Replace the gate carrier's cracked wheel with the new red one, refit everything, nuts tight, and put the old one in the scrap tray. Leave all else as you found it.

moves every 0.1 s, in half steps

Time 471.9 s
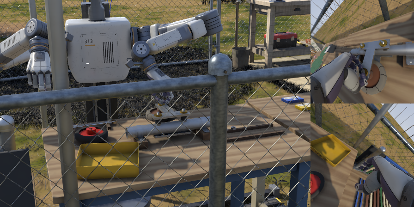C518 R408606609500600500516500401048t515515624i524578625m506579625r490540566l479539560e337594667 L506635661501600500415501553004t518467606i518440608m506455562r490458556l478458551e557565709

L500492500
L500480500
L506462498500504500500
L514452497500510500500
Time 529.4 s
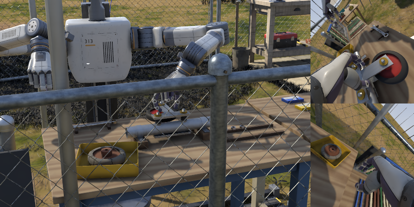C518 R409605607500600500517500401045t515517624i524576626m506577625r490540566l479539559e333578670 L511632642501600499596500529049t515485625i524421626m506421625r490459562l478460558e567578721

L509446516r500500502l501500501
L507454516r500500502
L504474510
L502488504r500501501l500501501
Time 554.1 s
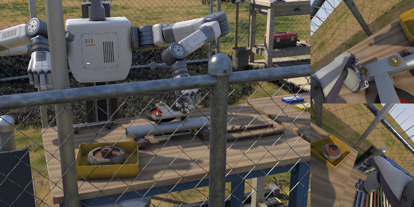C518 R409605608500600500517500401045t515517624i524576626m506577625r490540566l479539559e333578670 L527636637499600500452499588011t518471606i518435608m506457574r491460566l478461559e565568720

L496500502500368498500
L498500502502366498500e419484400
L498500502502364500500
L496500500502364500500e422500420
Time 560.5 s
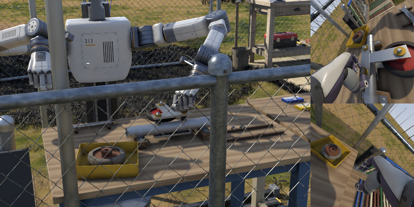C518 R409605608500600500517500401045t515517624i524576626m506577625r490540566l479539559e333578670 L527636636500600501572499569010t518471606i518435607m507457573r490461563l478460556e568568726

L500500502498422500500
L500498502500432500500r500499502l500500502
L500500502500438500500l501501503e478446499
L500500500500438500500e486468497
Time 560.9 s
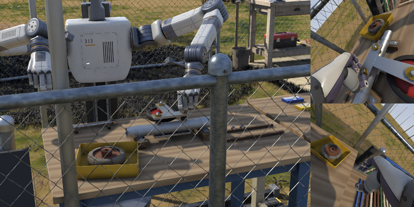C518 R409605608500600500517500401045t515517624i524576626m506577625r490540566l479539559e333578670 L527636636500600500533500594010t518471606i518435607m507457574r490460565l478460558e565556729

L498502502500434500500r500499501l500501501e496498494
L500500502500426500500e506520492
L502500500500422500500e507536482
L502498498498410500500e504546468
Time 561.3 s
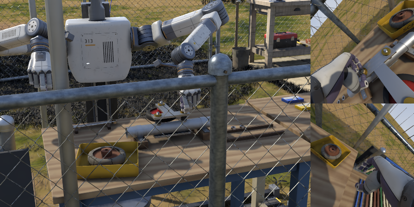C518 R409605608500600500517500401045t515517624i524576626m506577625r490540566l479539559e333578670 L527636637500600500481500598010t518471606i518435607m507457574r490460566l478461560e565558727

L500500500500394500500e489546442
L498500502500376500500
L496500500500368500500
L496500500500366500500
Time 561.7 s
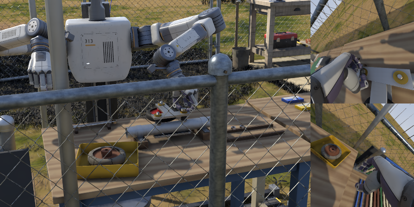C518 R409605608500600500517500401045t515517624i524576626m506577625r490540566l479539559e333578670 L527636637499600499416500554010t518471606i518435607m507457574r490460566l478461560e560564714

L496500500502366500500e419492404
L496502502502364500500e416492412
L496500500502366500500
L496500500502384500500
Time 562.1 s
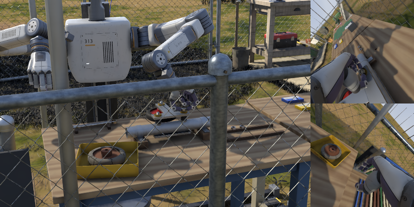C518 R409605608500600500517500401045t515517624i524576626m506577625r490540566l479539559e333578670 L526636637500600499405500470010t518471606i518435607m507457574r490460566l478461560e546563698

L496500500502428500500
hold
hold
hold
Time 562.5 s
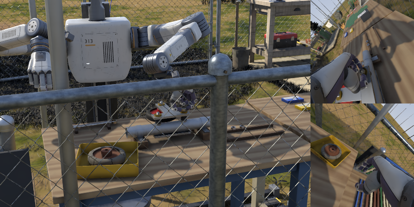C518 R409605608500600500517500401045t515517624i524576626m506577625r490540566l479539559e333578670 L526636637500600500413500451010t518471606i518435607m507457574r490460566l478461560e542566693

Lt500496500i500503501
L500502498500502502500t500495500i501504501
Li501505500
L502500500500504500500t500499500i501505500
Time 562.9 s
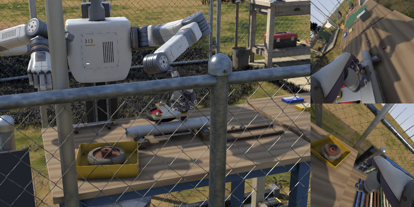C518 R409605608500600500517500401045t515517624i524576626m506577625r490540566l479539559e333578670 L526636637500600500413500452005t517468607i518439608m507457574r490460566l478461560e542566693

L502500500500508500500t500501499i500502499
L502500500500520500500t500498498i500504498m500500498r500500498l501500498
L502500500500558500500t501494497i501506496m500500497r500500497e523484525
L502500500500598500500m500500497l501499497
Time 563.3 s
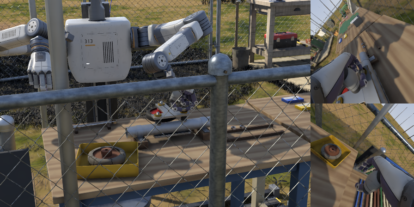C518 R409606607500600500517500401045t515517624i524576626m506577625r490540566l479539559e333578670 L526636637500600500403500475004t518468606i518440608m507457572r491460564l479461558e544565695

L502498500500624500500t500493497i501507497m500500497r499500497e557472565
L504500500500632500500t500493497m500500497r499500497l501500497
L504500500498634500500m500500497l500500498
L504500500498632500500m500500497r500500497l500500498e579514600
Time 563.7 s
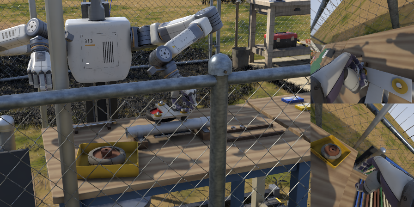C518 R409605608500600500517500401045t515517624i524576626m506577625r490540566l479539559e333578670 L526636637500600500418500557004t518467606i518440608m507457569r490460561l479460555e556562709

L504500498500628500500
L502500498500626500500m500500497r500499497l500499498e559524593
L502500498500614502500
L502500498498598502500m500500497r500499498l500499498
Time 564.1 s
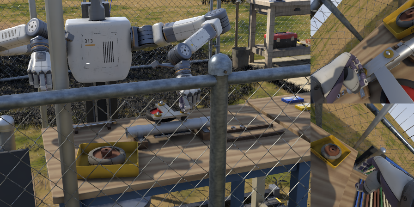C518 R409606608500600500517500401045t515517624i524576626m506577625r490540566l479539559e333578670 L526636637500600501484499599004t518467606i518440608m507457565r490459558l478459553e568566726

L502500498498588502500
L502500498498584502500m500499498r500499498l500499498
L502500496500580502500e510538508
L500500496500578502500e510556500
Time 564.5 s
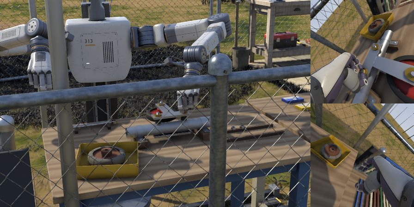C518 R409605608500600500517500401045t515517624i524576626m506577625r490540566l479539559e333578670 L526636636501600500538500593004t518467606i518440608m507456563r490458556l478458551e571571731

L500500498500580502500
L500500498502584502500
L500500498502590500500
L500500498502600500500
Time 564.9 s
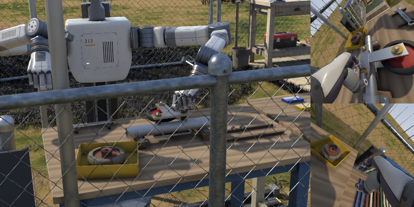C518 R409605607500600500517500401045t515517624i524576626m506577625r490540566l479539559e333578670 L526636636501600500581499558004t518467606i518440608m507456563r490458556l478458551e570580727

L498500498500614502500
L498500498502628502500e443516399
L498500498502632502500
L498500500502634500500e414498386
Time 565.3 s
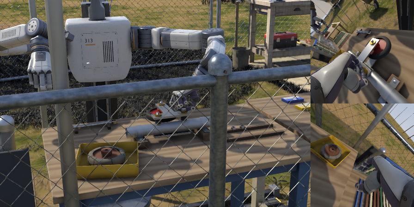C518 R409605608500600500517500401045t515517624i524576626m506577625r490540566l479539559e333577670 L526636636500600499600500490004t518467606i518440608m507456563r490458556l478458551e561583709

L498500500500634500500
L498500502502632498500
L498500502502624498500e421488432
L500500504502620498500e431462449
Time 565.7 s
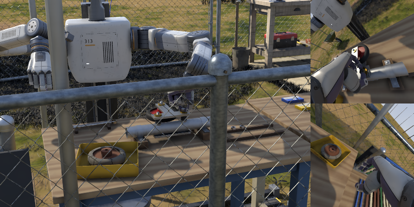C518 R409606607500600500517500401045t515517624i524576626m506577625r490540566l479539559e333578670 L525636636500600500550500413004t519467606i518440608m507456563r490458556l478458551e545583693

L500500504500624500500e442438465
L502500504500616500500
L502500502500574500500e479468489
L502500500500530500500
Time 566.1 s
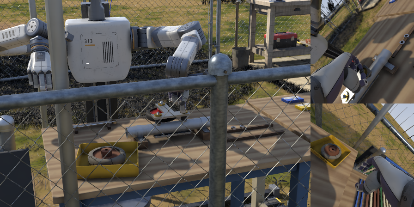C518 R409605608500600500517500401045t515517624i524576626m506577625r490540566l479539559e333578670 L525636637500600500490500401004t518467606i518440608m507456563r490458556l478458551e537574688

hold
hold
L500500498500494500500t499494497m500499500r500499500
L500498498500482500500t500497499i501503499
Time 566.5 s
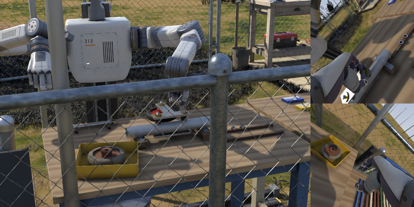C518 R409605608500600500517500401045t515517624i524576626m506577625r490540566l479539559e333578670 L525636637500600500491500400005t518467606i518440608m507455563r490458556l478458551e537574688

L500498498500442500500t500501500i500499500m500501500r500501500
L500500496498400500500t501503500i500498500m500501500r500501500e525516513
L502500496498372502500t500504501i499496499
L502500498500366502500e564506549
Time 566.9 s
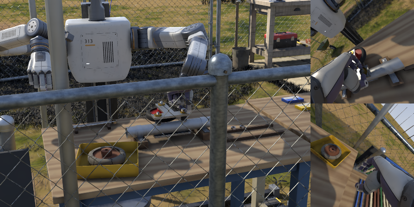C518 R409605607500600500517500401045t515517624i524576626m506577625r490540566l479539559e333578670 L525636636501600500543499410009t518470607i518437608m507456563r490458556l478458551e541576690

L502500498500368502500t500501500
L502500498500366500500t500500499m500500501e586490582
L504498500500368500500m500500502r500500502l500501501
L504498502500366502500m500500503e583480610
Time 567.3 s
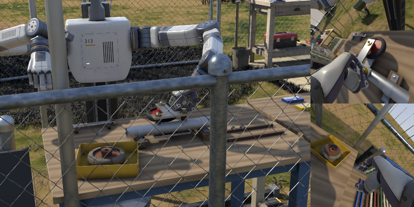C518 R409605607500600500517500401045t515517624i524576626m506577625r490540566l479539559e333578670 L526636635501600500597499475011t518471607i518435607m507456564r490458556l478458551e556575704

L504500502498366502500m500501506r500501504l501502505
L502500502498370500500m500500506r500501502l500500504e555468605
L500500502498382500500m500500506r500501506l501501503
L498500502498400500500m499500504l500500502e517452561
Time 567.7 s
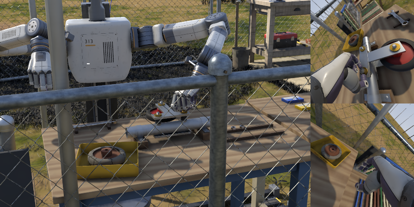C518 R409605608500600500517500401045t515517624i524576626m506577625r490540566l479539559e333578670 L527636636500600501582499557010t518471606i518435607m507456571r490460560l478460555e567570723

L498500502498412500500m499500503
L500500502498422500500r500500502l500500502
L500500502498430500500r500500502
L500500502500436500500m500500501l500500502e478446499
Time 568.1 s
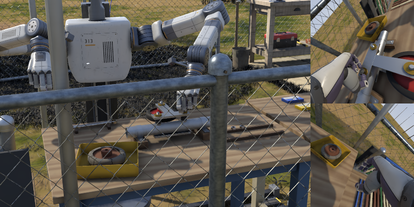C518 R409605608500600500517500401045t515517624i524576626m506577625r490540566l479539559e333578670 L527636636500600500537500593010t518471606i517435608m506457573r490460565l478460557e566559729

L500500502502438502500e484468495
L500500502502434502500e498498496
L500500502500426500500l501501501e506522490
L500500500498420498500l501501501e507538480
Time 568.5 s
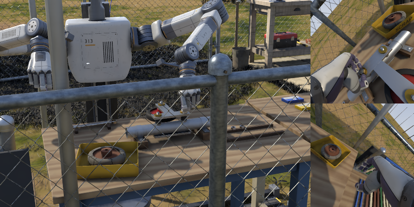C518 R409605608500600500517500401045t515517624i524576626m506577625r490540566l479539559e333578670 L526636637500600501493499600010t518471606i517435608m506457574r490460566l478461559e565557728

L500500500498408498500e502548464
L500500500500390500500e487546439
L500500500500376500500
L498500500500368500500
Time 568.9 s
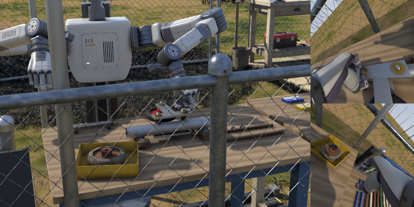C518 R409605608500600500517500401045t515517624i524576626m506577625r490540566l479539559e333577670 L527636637499600500436500577010t518471606i517435608m506457574r490460566l479461559e563564718

L496500500500366500500e423490398
L494500502502364500500
L496500500502366500500e418496414
L496502500502366500500
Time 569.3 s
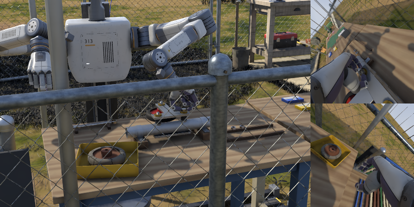C518 R409606607500600500517500401045t515517624i524576626m506577625r490540566l479539559e333578670 L526636637500600499400500500011t518471606i517435608m506457574r490460566l479461559e549564700

L496500500502388500500e443512447
L496500500502434500500
hold
hold
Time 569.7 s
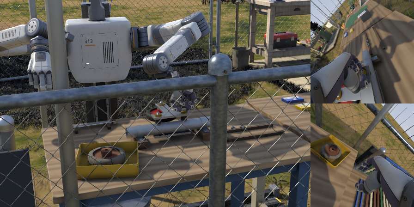C518 R409605607500600500517500401045t515517624i524576626m506577625r490540566l479539559e333578670 L526636637500600500413500451011t518471606i517435608m506457574r490460566l479461559e541565693

hold
L500500500500514502500t500495500i501504500
L500500500500524502500i501505500
L500500502500522500500
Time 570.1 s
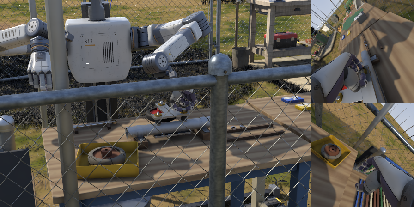C518 R409605607500600500517500401045t515517624i524576626m506577625r490540566l479539559e333578670 L526636637500600500409500460006t518468607i518438608m506457574r490460566l479461559e542565694

L502500502500512500500t500501500
L502500500500508500500t500500499i500502499
L502500500500518500500t500497497i501504497m500500497r500500497l500500498
L502500500500556500500t500494497i501506497l501500497e523486525
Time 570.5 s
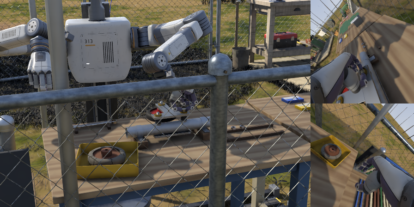C518 R409606607500600500517500401045t515517624i524576626m506577625r490540566l479539559e333578670 L526636637500600500405500469005t518468606i519439607m506457572r490460564l479461558e544565695

L502500500500598500500m500500497
L504500500498622500500t500493498i501506498m500500497r500500497l501499497e564480571
L504500500498630500500i501506498m500500497
L504500500500628500500t501493497m500500497r500500497l500500498e575502592
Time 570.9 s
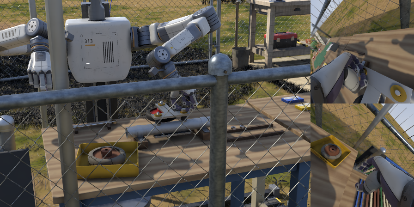C518 R409605608500600500517500401045t515517624i524576626m506577625r490540566l479539559e333578670 L526636637500600500411500545005t518468606i519440608m506457569r491460561l479460555e554562707

L502500498500630500500m500500497r500500497l500500498
L502500498500626500500e567524597
L502500498500620502500m500500497r500499497l500499498
L502500498498608502500e537524568
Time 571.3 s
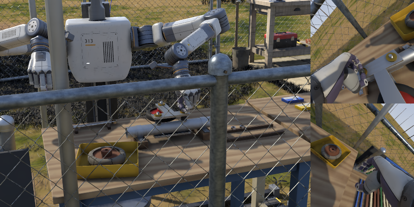C518 R409605608500600500517500401045t515517624i524576626m506577625r490540566l479539559e333578670 L526636637500600501473499596004t518467606i519439608m506457565r491460558l479460553e566566724

L502500498498594502500
L500500498498584502500m500499498r499499499l500499499
L500500498500580500500
L500500498500580500500e510542504
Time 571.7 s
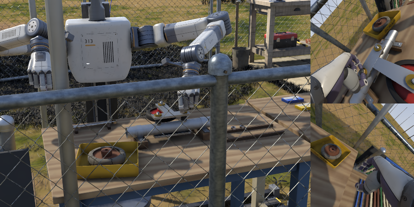C518 R409605608500600500517500401045t515517624i524576626m506577625r490540566l479539559e333578670 L526636636500600500522500598005t518467606i519439608m506456563r490459557l479459552e570569731

L500500498500578500500i501507497m500499499r500499499l500499499e510558498
L500500498500580502500
L500500498500586502500
L500500498498594500500
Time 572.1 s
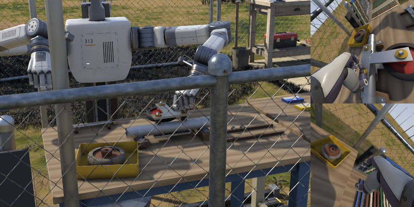C518 R409605608500600500517500401045t515517624i524576626m506577625r490540566l479539559e333578670 L526636636500600501574500567005t518467606i519439608m506455562r490458556l478458551e571579728

L500500498498604500500
L498502498498618500500
L498502498500628500500e439512393
L498502500500632500500
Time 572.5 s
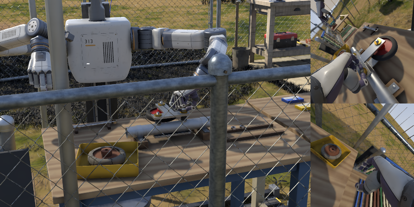C518 R409605608500600500517500401045t515517624i524576626m506577625r490540566l479539559e333578670 L526636636499600500600501508005t518467606i519439608m506455562r490458556l478458551e564583714

L498500500500632498500
L498502502500630498500e413496400
L498502502500626496500
L498502502500620496500e425482434
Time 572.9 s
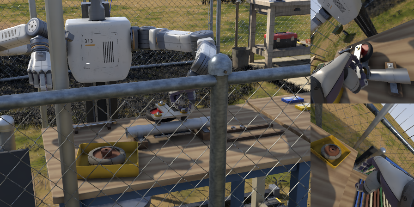C518 R409605607500600500517500401045t515517624i524576626m506577625r490540566l479539559e333577670 L525636636499600499564500423005t519468606i519439608m506455562r490458556l478458551e549583696

L498502502502620496500e429462449
L500502502502622496500e440444465
L502500502500610496500e459446480
L502500502500570498500
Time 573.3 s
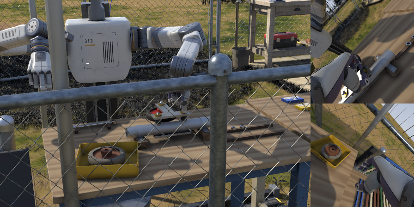C518 R409606608500600500517500401045t515517624i524576626m506577625r490540566l479539559e333578670 L525636637499600500496500400006t521468607i518439608m506455562r490458556l478458551e538575688

hold
hold
L502502500500502496500t496493497i501508496r500499500
hold
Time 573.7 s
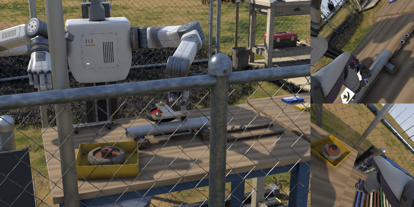C518 R409605608500600500517500401045t515517624i524576626m506577625r490540566l479539559e333578670 L525636637500600500491500400007t521469607i518439608m506455562r490457556l478458551e537574688

hold
Lt497494497i501506496
Lt499497499i501503499
Lt501501500i500499500
Lt501503500i500497500
Lt500505500i499495500
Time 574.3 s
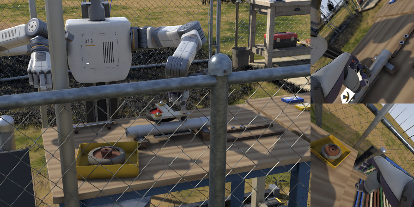C518 R409605608500600500517500401045t515517624i524576626m506577625r490540566l479539559e333578670 L525636637500600500490500400008t521470607i518438608m506455562r490457556l478458551e537574688

hold
hold
Lt500499500
L500498500t500499500
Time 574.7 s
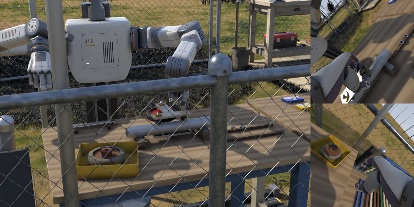C518 R409605608500600500517500401045t515517624i524576626m506577625r490540566l479539559e333578670 L525636637500600500490500400014t521474607i517434608m506455562r490457556l478458551e537574688

L500484500t499499500m500501505r500500503l500501501e496482500
L500464500500498500500t498500500m500501506r500501504l501502505e490462502
L502450500500474500500t497500500m500500506r500504505l500502504e490458504
L506448502500442500500m500500506r500502505l501502506e500470508
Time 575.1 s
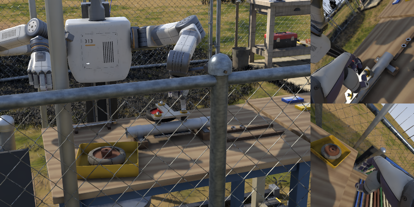C518 R409606608500600500517500401045t515517624i524576626m506577625r490540566l479539559e333578670 L525629637500600500500500400013t518473607i517434608m506456569r490460561l478460555e536569688

L526462507500410500500m500500505r500500504e527488521
L551480512500390502500m500501504r500499503l501501504e558504541
L569494519500378502500m500500502r500500502l500500502e587520562
L577498522500374502500m500500502r500500502e600522581
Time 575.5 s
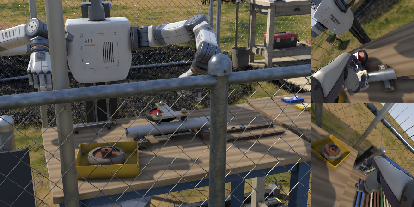C518 R409605607500600500517500401045t515517624i524576626m506577625r490540566l479539559e333578670 L535625639500600500567500426013t518473607i517434608m506456573r490459565l479461559e545568695

L577500522500376500500m500500501r500500502e601522597
L575500522500376500500
L573500520500376500500
L573504520500376500500
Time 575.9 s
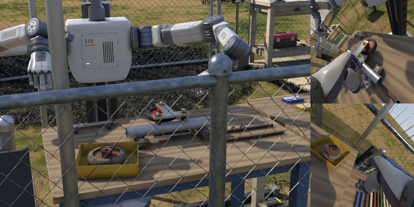C518 R409605607500600500517500401045t515517624i524576626m506577625r490540566l479539559e333578670 L549626643500600500600500498013t518473607i517434608m506457574r490459566l479461559e563572715

L573510518500374500500
L569518517500374500500
L565530515500376500500
L559538511500378500500
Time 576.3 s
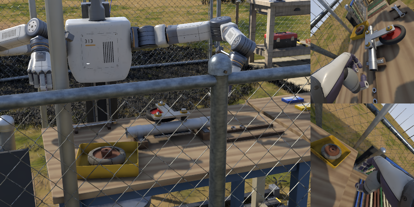C518 R409605608500600500517500401045t515517624i524576626m506577625r490540566l479539559e333578670 L562630646500600501569500573013t518473607i517434608m506457574r490459566l479461559e574575739

L550542508498390500500e516514581
L542544504498398498500
L538544504500406498500e506516540
L536544502500408498500e505526524
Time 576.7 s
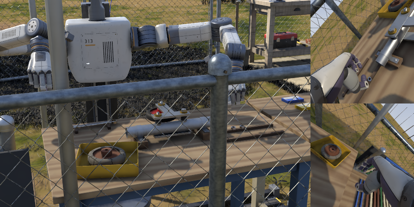C518 R409605608500600500517500401045t515517624i524576626m506577625r490540566l479539559e333578670 L570637647500600500516500599013t518473607i517434608m506457574r490459566l479461559e576578752

L536544502500410500500e504532510
L526548501500432500500e502524498
L516552501500464500500e502520494
L506540500e500510494
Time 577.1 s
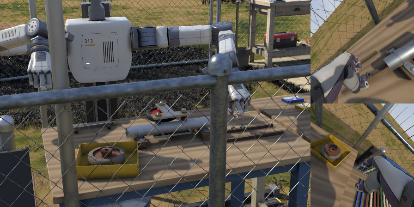C518 R409605607500600500517500401045t515517624i524576626m506577625r490540566l479539559e333578670 L575647647499600500471500596013t518473607i517434608m506457574r490459566l479461559e577583752

hold
hold
L500500500
hold
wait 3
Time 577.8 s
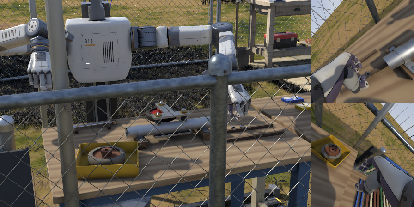C518 R409605607500600500517500401045t515517624i524576626m506577625r490540566l479539559e333578670 L575648647500600500471500596013t518473607i517434608m506457574r490459566l479461559e577584752

hold
L498512500500528500500
L498524500500558500500
L502534500500574500500
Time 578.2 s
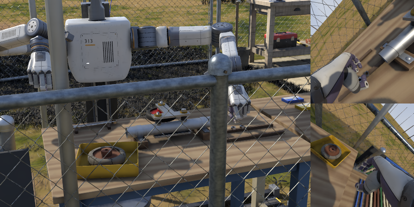C518 R409605608500600500517500401045t515517624i524576626m506577625r490540566l479539559e333578670 L575651648499600500494500600013t518473607i517434608m506457574r490459566l479461559e577585752

L502534498498570500500
L500536498498548498500
L498532498
L500528502
